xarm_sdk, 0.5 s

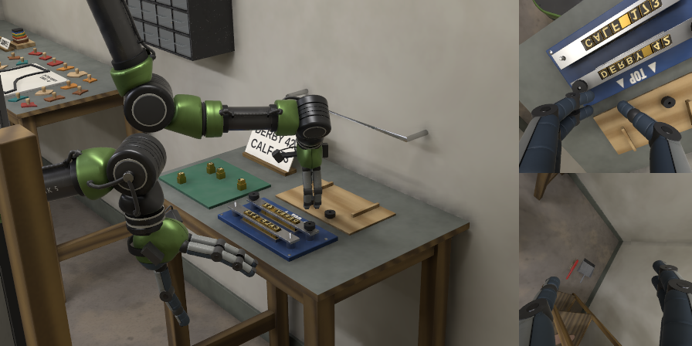R 361 -231 229, 67 -2 -74, 74 -2 67, 126, tips 0 -75 146, 12 74 147, -12 74 147. L 490 389 86, 0 0 -100, -15 99 0, 32, tips 0 25 146, 12 -24 146, -12 -24 147. Base. Camera 548 -1250 888, -10 91 -41, 100 9 -4
right.set_servo_cartesian([361.0, -231.1, 229.1, 137.8, 0.0, 88.2])
right.set_gripper_position(850)
right.move_thumb(0.0, -74.9, 145.6)
right.move_index(11.5, 73.7, 146.7)
right.move_middle(-11.5, 73.7, 146.7)
left.set_servo_cartesian([490.2, 389.3, 85.6, -179.9, 0.1, -171.2])
left.set_gripper_position(218)
left.move_thumb(0.0, 25.5, 145.6)
left.move_index(11.5, -23.8, 146.2)
left.move_middle(-11.5, -24.2, 146.6)
base.move(0.0, 0.0, 0.0)

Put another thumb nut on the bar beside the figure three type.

right.set_servo_cartesian([361.5, -230.5, 229.0, 137.8, 0.0, 88.2])
right.move_index(11.5, 73.6, 146.8)
right.move_middle(-11.5, 73.6, 146.8)
left.set_servo_cartesian([488.0, 519.3, 76.4, -180.2, 0.0, -180.6])
left.set_gripper_position(222)
left.move_thumb(0.0, 25.7, 145.6)
left.move_index(11.5, -24.2, 146.2)
left.move_middle(-11.5, -23.7, 146.7)
base.move(0.1, 0.2, 0.0)
